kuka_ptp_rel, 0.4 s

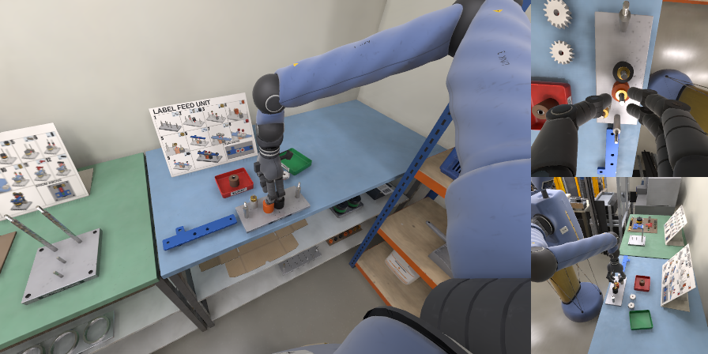R joints 111 42 -117 126 -71 5 -16, 611 -201 106, 0 1 -100, -99 -13 0, 25, tips 0 -24 176, 15 22 177, -15 23 178. Torso joints 704. Base. Camera 135 -32 674, 68 -22 -70, -32 -95 0

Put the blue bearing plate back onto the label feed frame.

PTP_REL {A1 1.43, A2 0.32, A3 1.16, A4 0.23, A5 -1.21, A6 2.02, A7 0.11}
GRIP(28.7)
